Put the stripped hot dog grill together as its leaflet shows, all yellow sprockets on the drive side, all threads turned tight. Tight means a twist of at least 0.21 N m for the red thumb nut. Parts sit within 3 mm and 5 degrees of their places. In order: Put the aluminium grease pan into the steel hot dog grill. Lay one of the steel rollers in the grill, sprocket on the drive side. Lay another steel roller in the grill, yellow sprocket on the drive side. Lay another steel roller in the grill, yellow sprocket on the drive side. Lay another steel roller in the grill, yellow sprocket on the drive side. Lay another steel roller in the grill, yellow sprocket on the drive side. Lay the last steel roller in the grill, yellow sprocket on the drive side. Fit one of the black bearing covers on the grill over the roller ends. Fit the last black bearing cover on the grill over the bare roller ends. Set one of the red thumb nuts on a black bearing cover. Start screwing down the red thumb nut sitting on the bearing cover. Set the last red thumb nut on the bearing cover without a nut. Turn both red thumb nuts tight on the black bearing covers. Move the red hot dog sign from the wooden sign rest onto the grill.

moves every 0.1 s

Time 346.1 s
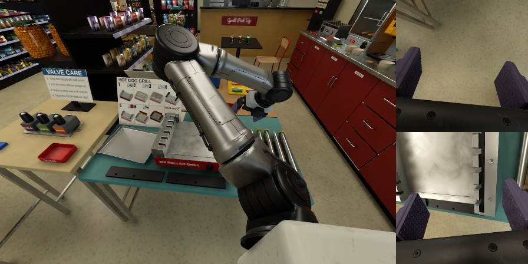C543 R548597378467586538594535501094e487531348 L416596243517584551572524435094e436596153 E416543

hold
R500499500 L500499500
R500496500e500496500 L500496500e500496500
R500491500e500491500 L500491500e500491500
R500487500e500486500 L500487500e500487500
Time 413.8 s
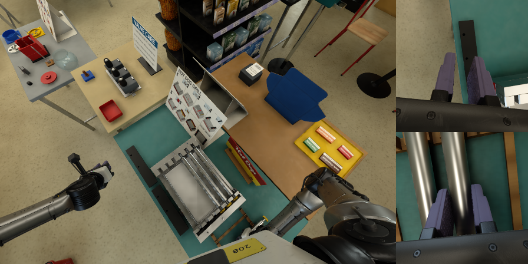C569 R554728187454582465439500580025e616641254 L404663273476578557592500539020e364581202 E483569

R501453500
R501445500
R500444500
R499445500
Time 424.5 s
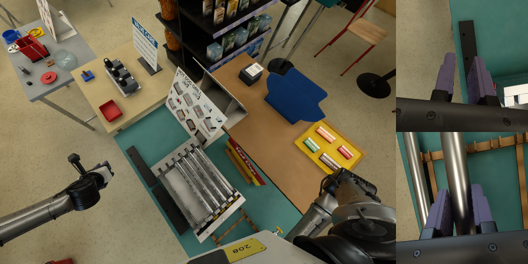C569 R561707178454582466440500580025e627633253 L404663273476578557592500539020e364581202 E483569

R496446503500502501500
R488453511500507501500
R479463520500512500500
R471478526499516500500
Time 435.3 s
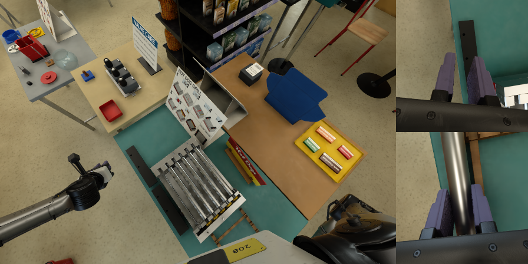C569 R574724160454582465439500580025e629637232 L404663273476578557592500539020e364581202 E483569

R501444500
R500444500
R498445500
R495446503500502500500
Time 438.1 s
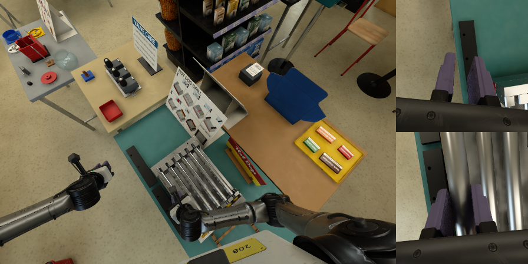C569 R478689243464582544577500564025e576660233 L404663273476578557592500539020e364581202 E483569

R499524503
R501509500500500501500
hold
hold
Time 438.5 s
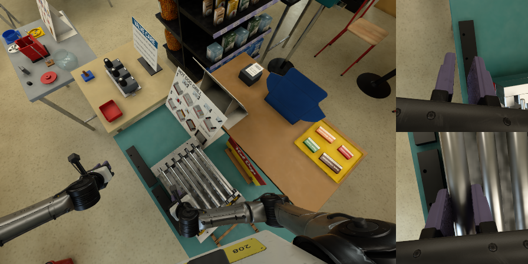C569 R478695244464582545578500563025e576660233 L404663273476578557592500539020e364581202 E483569

R500506499
R500512500500500499500
R500514500
R500514499
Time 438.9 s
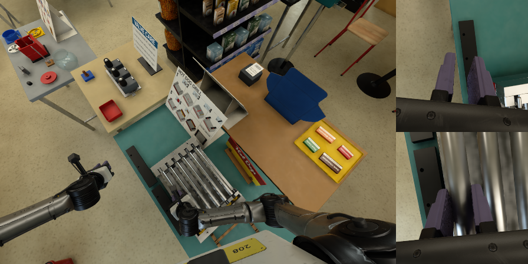C569 R478699244464582545578500563025e575660233 L404663273476578557592500539020e364581202 E483569

R500516499
R500515500
R500509500
hold
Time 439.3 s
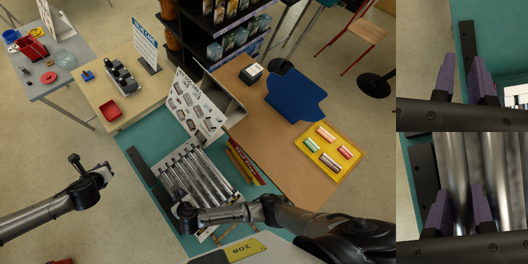C569 R478705244464582545578500563025e575660233 L404663273476578557592500539020e364581202 E483569

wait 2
R500500500500500500510
R500501500500500500507
R500500500
hold
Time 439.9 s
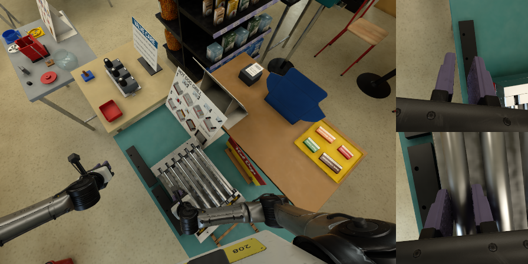C569 R478705244464582545578500563030e575660232 L404663273476578557592500539020e364581202 E483569

hold
hold
R500489500
R500468500
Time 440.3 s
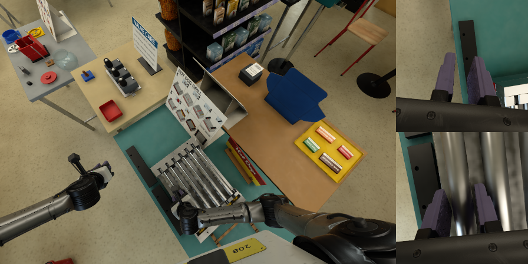C569 R478705244464582545578500563032e575660233 L404663273476578557592500539020e364581202 E483569

R495456495499500500536
R486460486499500499500
R475474474
R468489466499500499500
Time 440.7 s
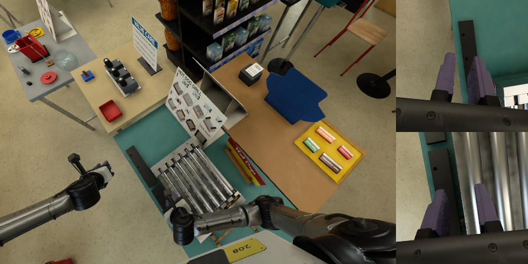C569 R472688238465583544578500563037e569660230 L404663273476578557592500539020e364581202 E483569

R468506465
R472521469
R481535479499500500500
R491546490
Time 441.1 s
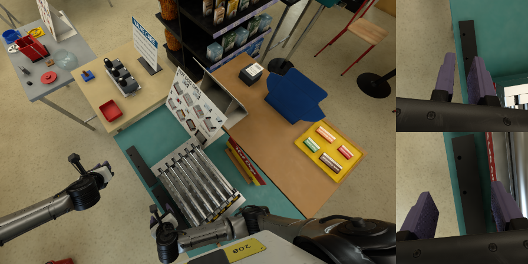C569 R461693226465583543578500563068e557660222 L404663273476578557592500539020e364581202 E483569

R498552498
R501554500
R501543500499500500500
R501521500
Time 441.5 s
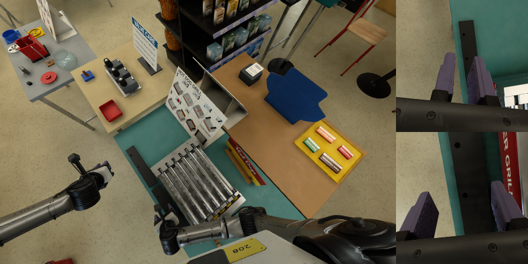C569 R460716224466584543578500563068e554659221 L404663273476578557592500539020e364581202 E483569

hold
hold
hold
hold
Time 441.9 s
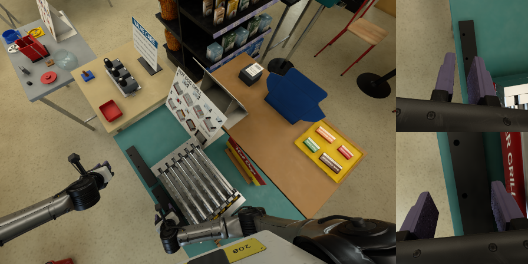C569 R460717224465584542578500563068e554659221 L404663273476578557592500539020e364581202 E483569

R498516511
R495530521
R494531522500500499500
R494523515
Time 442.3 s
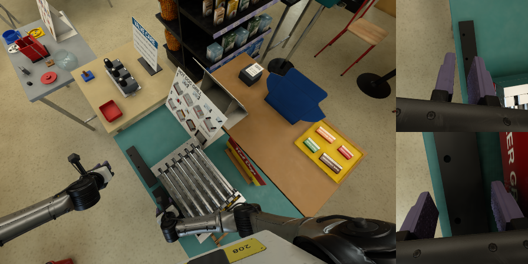C569 R458728232466584542578500563068e550659224 L404663273476578557592500539020e364581202 E483569

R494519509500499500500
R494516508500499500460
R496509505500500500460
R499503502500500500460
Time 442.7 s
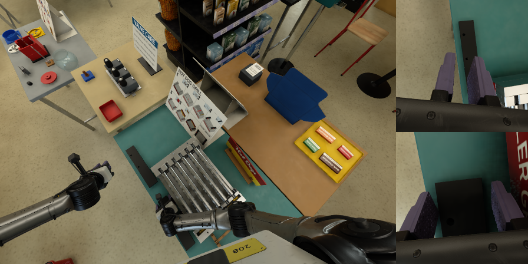C569 R456733234466584542578500563068e544657226 L404663273476578557592500539020e364581202 E483569

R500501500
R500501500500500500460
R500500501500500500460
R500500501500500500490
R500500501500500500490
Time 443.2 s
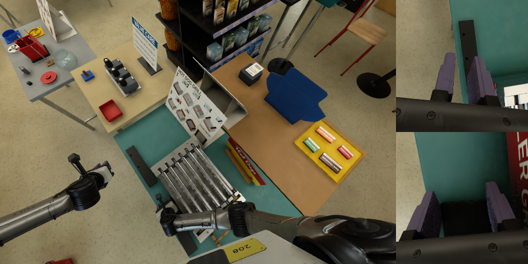C569 R456733234466584542577500563057e544657226 L404663273476578557592500539020e364581202 E483569

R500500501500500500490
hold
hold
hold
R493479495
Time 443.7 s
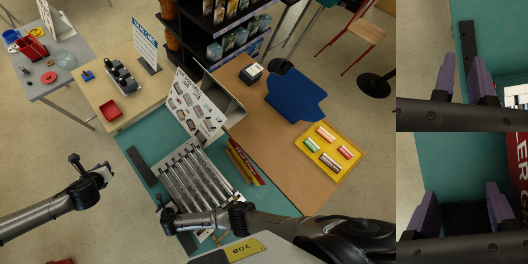C569 R456733234466584542578500563057e544657226 L404663273476578557592500539020e364581202 E483569

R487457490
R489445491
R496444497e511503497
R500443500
